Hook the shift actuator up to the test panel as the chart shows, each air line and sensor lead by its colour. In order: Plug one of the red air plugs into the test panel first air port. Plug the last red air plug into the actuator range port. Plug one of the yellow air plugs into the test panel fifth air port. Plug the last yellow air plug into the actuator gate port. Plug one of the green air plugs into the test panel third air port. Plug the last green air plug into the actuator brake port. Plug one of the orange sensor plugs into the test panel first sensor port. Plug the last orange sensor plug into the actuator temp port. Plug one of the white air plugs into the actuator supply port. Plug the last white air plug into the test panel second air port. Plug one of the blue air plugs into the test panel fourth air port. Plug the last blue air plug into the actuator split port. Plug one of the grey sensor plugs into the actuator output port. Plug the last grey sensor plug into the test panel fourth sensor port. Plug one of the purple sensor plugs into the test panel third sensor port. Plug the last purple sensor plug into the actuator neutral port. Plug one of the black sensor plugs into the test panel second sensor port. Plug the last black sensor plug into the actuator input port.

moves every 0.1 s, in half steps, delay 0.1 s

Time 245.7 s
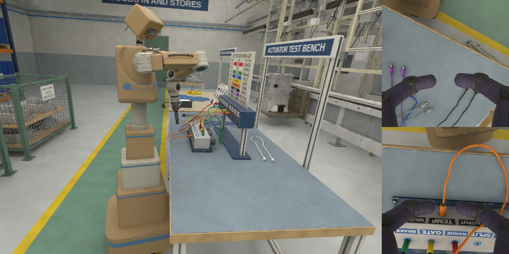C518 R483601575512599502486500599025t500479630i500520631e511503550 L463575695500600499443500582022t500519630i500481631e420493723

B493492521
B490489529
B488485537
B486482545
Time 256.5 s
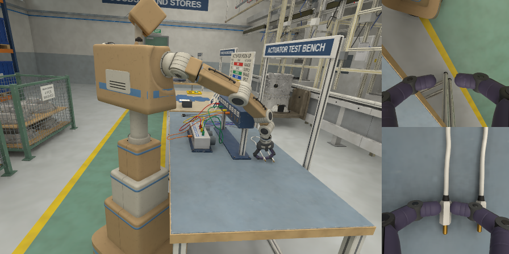C518 R616635529519593531598482491009t500487628i500513630e559535492 L405575643500600500406500534022t500519630i500481631e354493642

hold
R498482487
R499452470e518452453
R499442439t500503499i500495498
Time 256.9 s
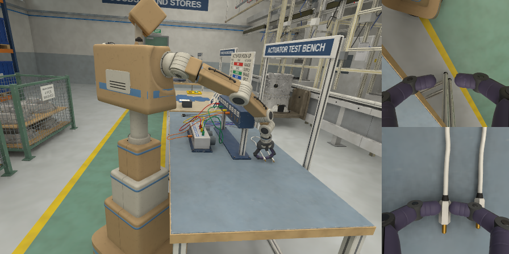C518 R616633528520593531598482491009t500486629i500512630e560534490 L405575644500600500406500534022t500519630i500481631e354493642

R496458402t500504498i500494497
R496472379t500505498i500493497
R492480377t500505497i500492496
R475476384t500506497i500491496
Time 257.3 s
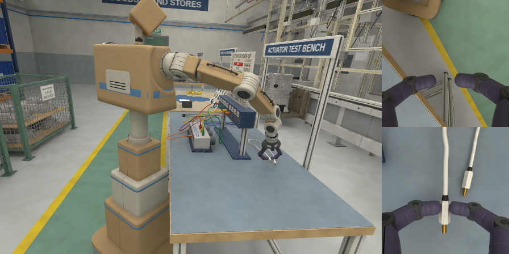C518 R615625504520593531598482491009t500487629i500512631e559522469 L405575643500600500406500534022t500519630i500481631e354493642

R450470391i500490495
R424462410504500499500t500507496
R405456431509500499500i500489494
R394450457513498498500t500508495i500488493e440438413
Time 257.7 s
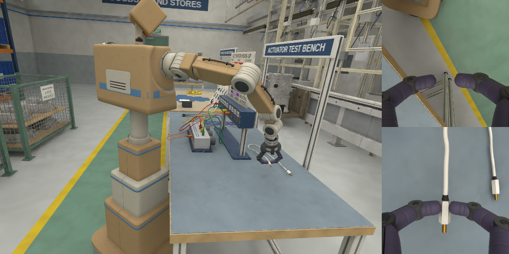C518 R601618485521592533598481491008t500487630i500512631e551510449 L405575643500600500406500534022t500519630i500481631e354493642

R388446476516498497500t500509495i500487492e431442421
R387442503518498497500i500486492e430448433
R393438530521498499500
R406440555523498499500t500510494i500485491
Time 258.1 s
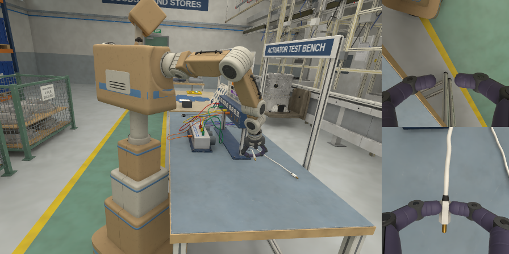C518 R579606485523587544597480489008t500487630i500512631e536499434 L405575643500600500406500534022t500519630i500481631e354493642

R419442574526496498500i500484490
R429442588530496499500t500511493i500483490
R440444594532496500500
R451448598534496501500t500512492i500482488
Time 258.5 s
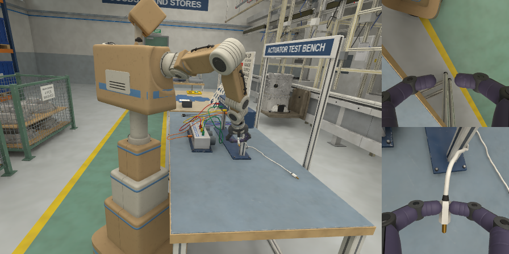C518 R564594503523576560597481487008t500488630i500512631e530496430 L405575643500600500406500534022t500519630i500481631e354493642

R455448603536496499500i500482489e505524497
R459450604538496500500i500480487e517534506
R461452605537496502500i500482489e530540516
R462454608535498503500i500480487e550538533
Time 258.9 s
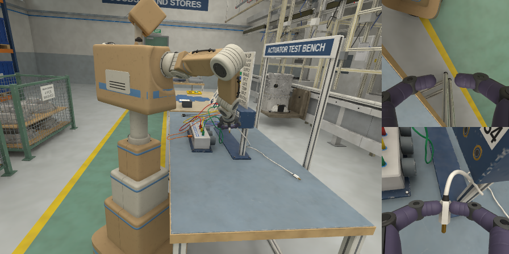C518 R556584526522559578598485485008t500488630i500512631e534502432 L405575643500600500406500534022t500519630i500481631e354493642

R464456610535498503500i500482489e571540559
R466460611535500503500t500510493i500484490e589542582
R467462613533502502500t500511493i500482489
R469466612531504502500t500513491i500480487
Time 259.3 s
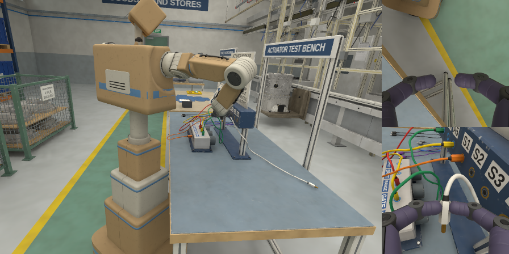C518 R550576547520541589598490482008t500488630i500512631e546508442 L405575643500600500406500534022t500519630i500481631e354493642

R470468616531504502500e554586612
R473472615527506502500e535588617
R474476616523508501500
R478478619519512500500
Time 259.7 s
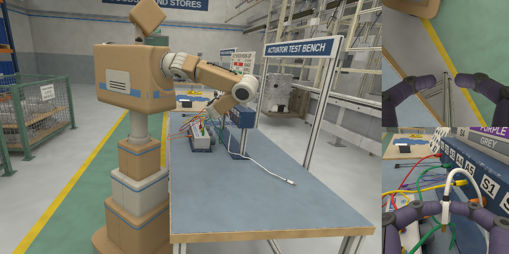C518 R544569575523521595597497477008t500488629i500512631e558529472 L405575643500600500406500534022t500519630i500481631e354493642

R476482623517514499500
R476486623515514499500
R478488623511516497500e464558635
R481490616507518498500e456542629
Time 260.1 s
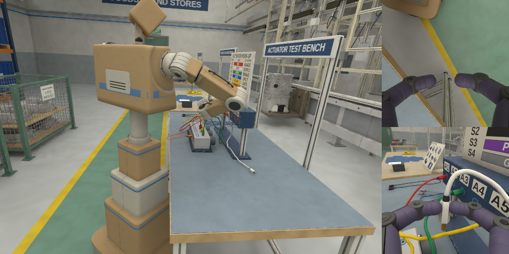C518 R540566598531512594595500469007t500488629i500512631e556542493 L405575644500600500406500534022t500519630i500481631e354493642

R481492614505518497500e448532620
R488494582503514499500
R494494538
hold
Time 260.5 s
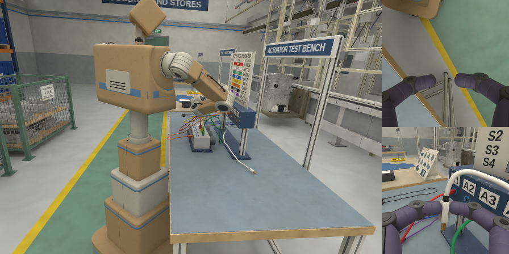C518 R537565619541508591591501458007t500488629i500512631e546549517 L405575644500600500406500534022t500519630i500481631e354493642

Rt500511492i500482489
Rt500507495i500488493
Rt500506496i500490495
hold
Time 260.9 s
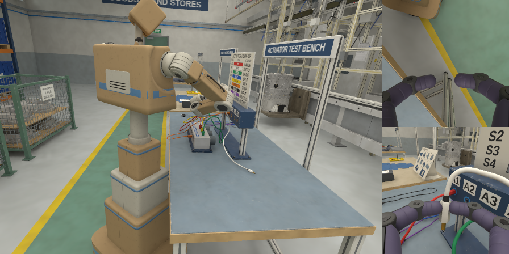C518 R537565619541508591591501458008t500488629i500512631e546549517 L405575644500600500406500534022t500519630i500481631e354493642

hold
B500501499
B501505494
B503512486
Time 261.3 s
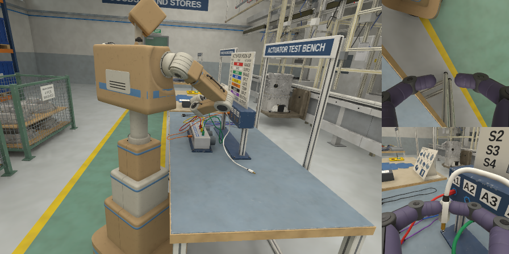C518 R538565619542508590591501458008t500488629i500512631e545549517 L405575644500600500406500534022t500519630i500481631e354493643

B505521478
B508531469
B510538461
B512545453
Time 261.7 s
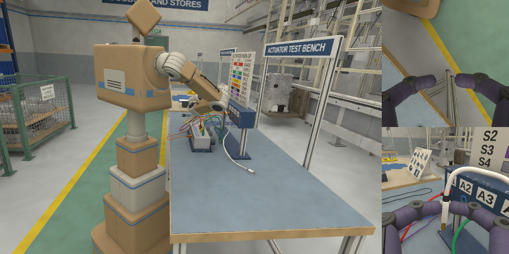C518 R537565619550508586587501450008t500488629i500512631e536549517 L408575656500600500409500542022t500519630i500481631e357493660

B513552446
B515558440
B517562435
B519565431
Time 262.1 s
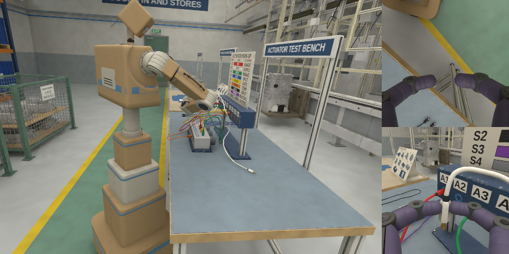C518 R536565619564508577577501436008t500488629i500512631e518549519 L415575678500600500418500557022t500519630i500481631e366493690

B520569428
B519570427
B519568429
B520569429
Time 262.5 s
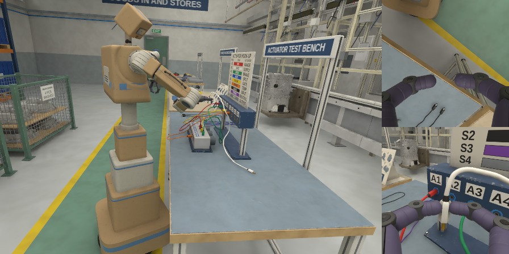C518 R536565620579508561561501421008t500488629i500512631e496549526 L429575703500600499432500573022t500519630i500481631e384493726

B518565432
B517563434
R499498496499500498500 B516558439
B515553444
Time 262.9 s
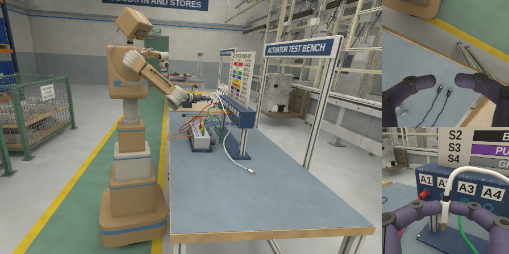C518 R535565621589508545545500411008t500488629i500512631e478549536 L447575723500600499448501585022t500519630i500481631e407493753

B512546452
B510540459
R496496495 B508533466
B506524476
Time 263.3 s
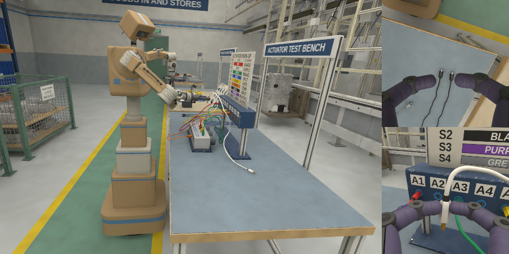C518 R535565621594508534535500406008t500488629i500512631e470549542 L459575733500600499458500591022t500519630i500481631e421493766

B504515485
Ri500491495 B501506493
hold
hold
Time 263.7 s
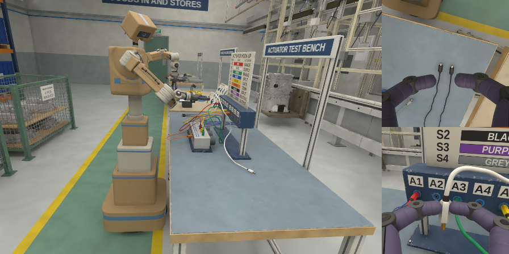C518 R535565621595508531531500405008t500488629i500512631e466549546 L464575736500600499461500592022t500519630i500481631e428493772

hold
hold
hold
hold
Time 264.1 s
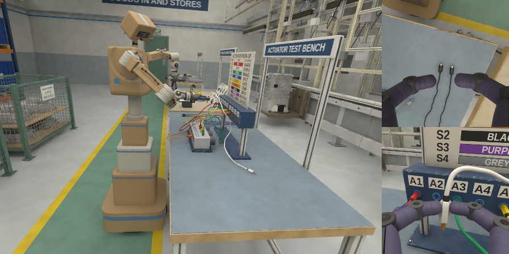C518 R535565621595508531531500405008t500488629i500512631e466549546 L464575736500600499461501592022t500519630i500481631e428493772

hold
hold
hold
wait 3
R476522495500500496500i500491496
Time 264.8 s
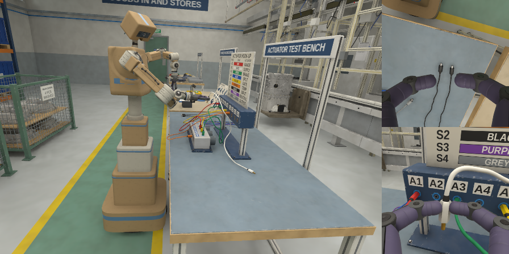C518 R535565621595508531531500405008t500488629i500512631e466549546 L463575736500600499461500592022t500519630i500481631e428493772

R456552490501500493500e456554504
R448584490499500489500i500490495e424582508
R448604493499500487500e406588516
R455608493499500487500t500507495i500489494e414572527
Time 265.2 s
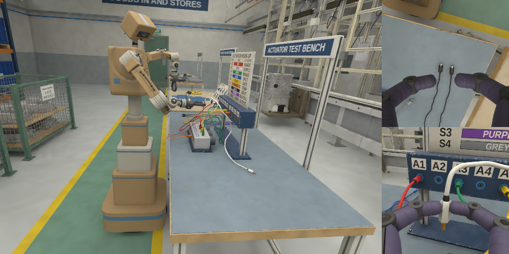C518 R526581620595502531531497405008t500488629i500512631e452564548 L463575736500600499461500592022t500519630i500481631e428493772

R464600493499500489500t500506496i500491496
R479582496499500494500i500492496
R489564497t500505497i500490494
R495536498500500500500
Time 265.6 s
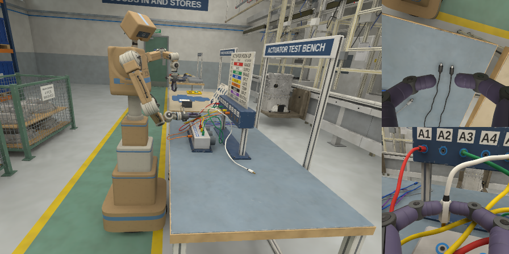C518 R521600619595497531531495405008t500488629i500512631e441572556 L463575736500600499461500592022t500519630i500481631e428493772

R496510497500500500500t500506497i500488493
Rt500508496i500486492
R499498498t500509495i500485491
Rt500510494i500483489
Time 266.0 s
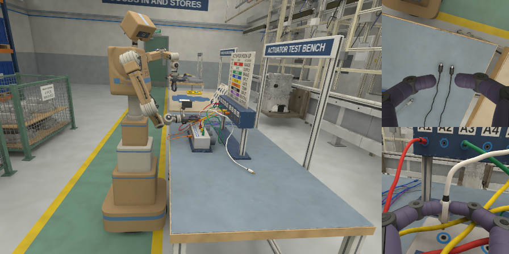C518 R521601619595497531531494405008t500488630i500512631e441573557 L463575736500600499461500592022t500519630i500481631e428493772

Rt500511493i500482488
Ri500481488
R506498499
R515498498
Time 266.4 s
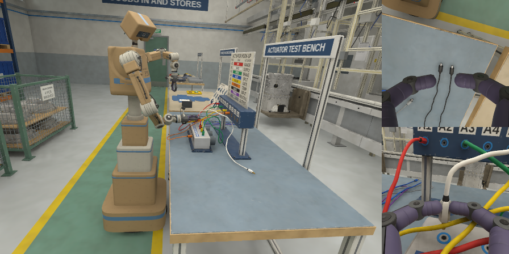C518 R521601619595497531531494405007t500488630i500512631e441573557 L463575736500600499461500592022t500519630i500481631e428493772

R520496498
R520496498t500510494i500483489
R513498499t500507496i500488493
Rt500505497i500490495
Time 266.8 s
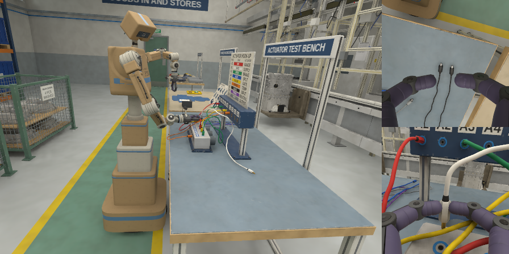C518 R525601620595497531531495405007t500488630i500511631e442572558 L463575736500600499461500592022t500519630i500481631e428493772

R494498497
R484498495
R479500496t500506497
R480502497t500507496i500488493
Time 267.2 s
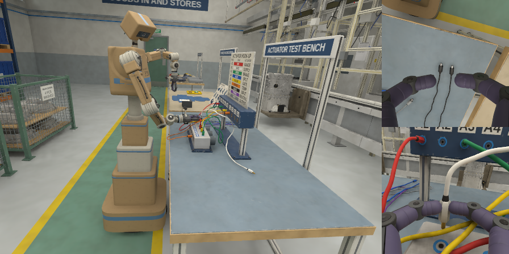C518 R524601619595497531531495405007t500488630i500511631e442572558 L463575736500600499461500592022t500519630i500481631e428493772

R483502498t500508495i500487492
R485500497t500509495i500485491
Rt500510494i500483490
Rt500511493i500482488
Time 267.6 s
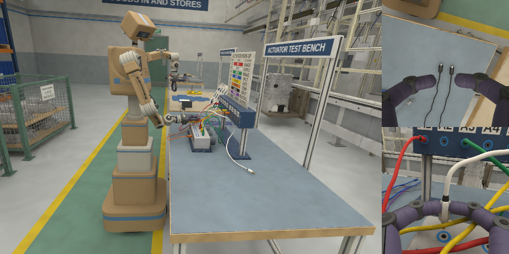C518 R521602619595497531531494405007t500488630i500511631e440573557 L463575736500600499461500592022t500519630i500481631e428493772

Rt500512492i500481487
hold
hold
hold
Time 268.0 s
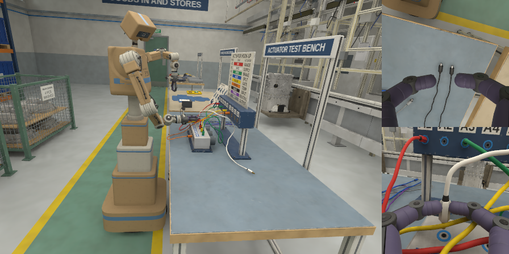C518 R521602619595497531531494405007t500488630i500511631e440573557 L463575736500600499461500592022t500519630i500481631e428493772

hold
hold
hold
R496476497e515492489
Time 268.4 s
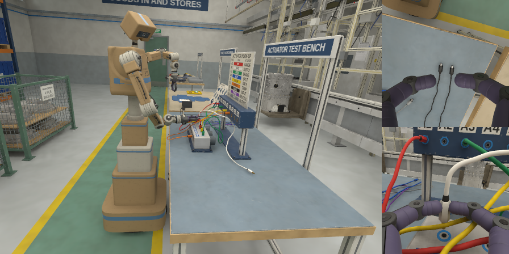C518 R521602619595497531531494405007t500488630i500511631e440573557 L463575736500600499461500592022t500519630i500481631e428493772

R497456499e522486478
R501446497e521484477
R507446496t500510494i500483489
R521456500t500507496i500488493
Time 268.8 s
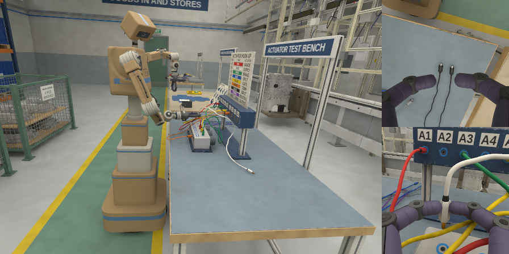C518 R521594619595497531531495405007t500488630i500511631e443571553 L463575736500600499461500592022t500519630i500481631e428493772

R531476501t500506497i500490495
R528504501
R518532499
R506544499
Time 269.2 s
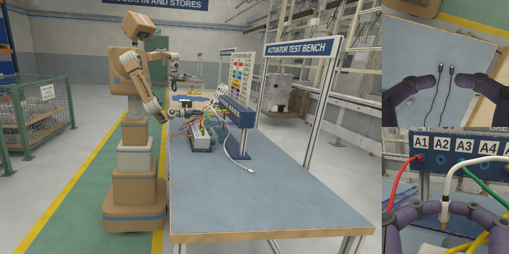C518 R527592620595497531531495405007t500488630i500511631e446569553 L464575736500600499461500592022t500519630i500481631e428493772

R496546497
R485538497
R473526497i500490494
R468510495t500507496i500488493e489504501
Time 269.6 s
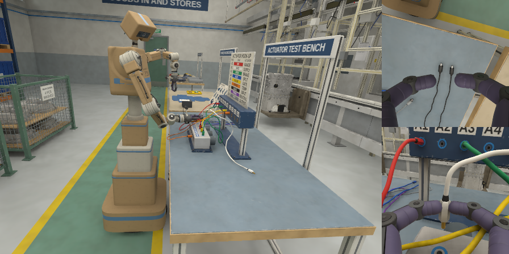C518 R525601620595497531531495405007t500488630i500511631e442572558 L463575736500600499461500592022t500519630i500481631e428493772

R469502494t500508495i500486492e494502497
R482496496t500509494i500485491
R490498499t500510493i500483489
Rt500512493i500482488
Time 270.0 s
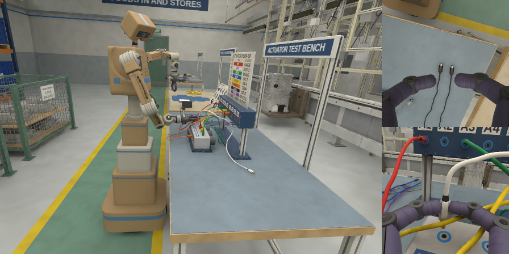C518 R521602619595497531531495405007t500488630i500511631e441573557 L463575736500600499461500592022t500519630i500481631e428493772

Rt500512492i500481487
hold
hold
hold
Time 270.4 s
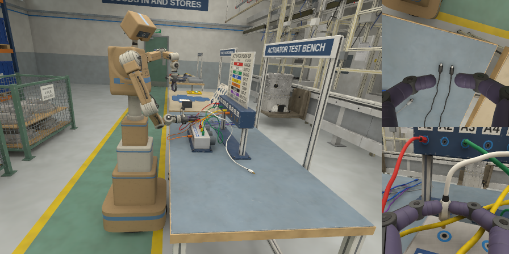C518 R521602619595497531531495405007t500488630i500511631e441573557 L463575736500600499461500592022t500519630i500481631e428493772

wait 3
R498498497502500499500
R493502492503500498500
R490508490508500498500t500511493i500483489
R491508491t500509494i500485491
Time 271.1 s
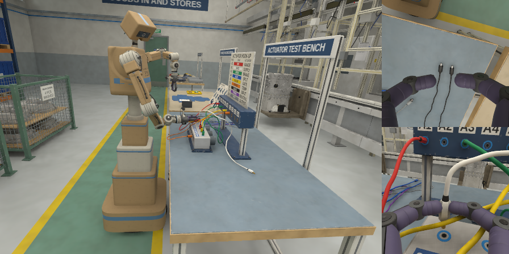C518 R521602619595496531531495405007t500488630i500511631e440573557 L463575736500600499461500592022t500519630i500481631e428493772

R495504496t500510493i500483489
R496504497t500512493i500481488
R497504499t500512492i500481487
R497504499
